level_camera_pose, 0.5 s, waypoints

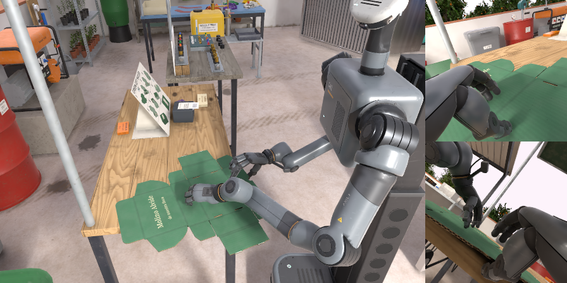R 84 828 991, -71 64 -29, -59 -77 -24, 50, tips 17 13 124, 26 79 125, 6 79 125, -16 80 121. L -71 829 869, -15 86 49, 98 20 -5, 51, tips 19 -14 124, 27 -81 124, 6 -81 125, -16 -81 121. Base. Camera 1655, -2 55 83, 100 3 0
R521707498429564471441423476050t500500500i500500500m500500500r500500500 L482707467485586549598520495051t500500500i500500500m500500500r500500500 B500500500

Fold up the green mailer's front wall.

R519699497429564470441423476051t500499500i500501500r499501500 L482709467484586548598521495053t495503500
